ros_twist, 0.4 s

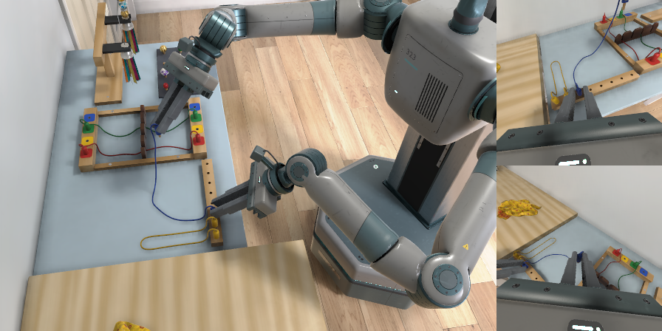R 767 -210 935, 74 18 -65, 24 -97 0, 12. L 722 -15 806, 62 -43 -66, -58 -82 0, 21. Base. Camera 981 554 1723, -33 -54 -77, -86 51 1

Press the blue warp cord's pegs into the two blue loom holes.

right_twist: {linear: {x: 0.002, y: -0.002, z: 0.000}, angular: {x: 0.00, y: 0.00, z: 0.00}}
right_gripper: {position: 0.000}
left_twist: {linear: {x: 0.004, y: -0.002, z: -0.003}, angular: {x: 0.00, y: 0.00, z: 0.00}}
left_gripper: {position: 0.021}
cmd_vel: {linear: {x: 0.000, y: 0.000}, angular: {z: 0.000}}
